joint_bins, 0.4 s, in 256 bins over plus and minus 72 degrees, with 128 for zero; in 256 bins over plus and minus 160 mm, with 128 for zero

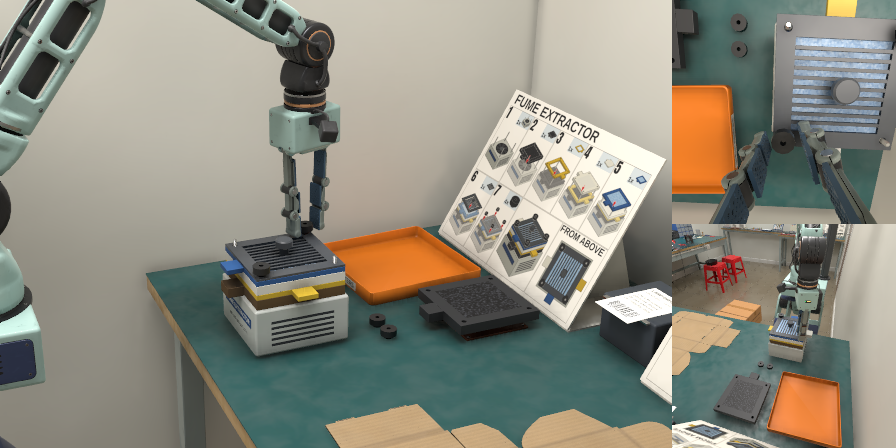R joints -6 30 9 93 -5 57 -92, 540 111 155, 0 0 -100, -95 -32 0, 35. Torso joints 327. Base. Camera -48 -1366 806, 37 85 -38, 92 -39 1

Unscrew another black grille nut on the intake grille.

115 128 111 128 138 128 206 64 128 128 128 128
